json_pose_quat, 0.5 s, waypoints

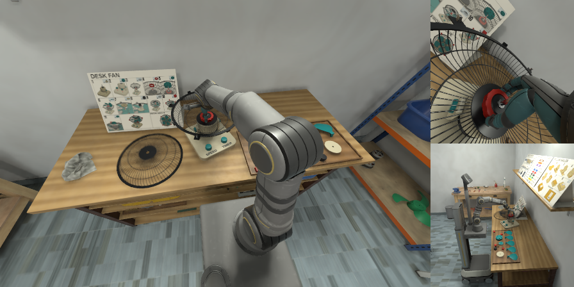R 525 113 152, -1 0 -100, 99 -13 -1, 53, tips 13 7 105, 18 72 105, 3 72 105. Base. Head -9 53. Camera 13 148 607, 60 -9 -79, -15 -99 0
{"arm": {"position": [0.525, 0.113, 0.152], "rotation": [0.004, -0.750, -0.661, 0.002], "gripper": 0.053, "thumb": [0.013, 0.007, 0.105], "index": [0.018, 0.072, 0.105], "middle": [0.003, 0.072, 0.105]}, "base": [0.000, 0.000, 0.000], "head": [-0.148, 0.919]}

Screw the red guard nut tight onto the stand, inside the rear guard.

{"arm": {"position": [0.527, 0.113, 0.153], "rotation": [-0.001, -0.936, -0.353, 0.001], "gripper": 0.038, "thumb": [0.016, 0.049, 0.092], "index": [0.017, 0.045, 0.100], "middle": [0.004, 0.057, 0.102]}}
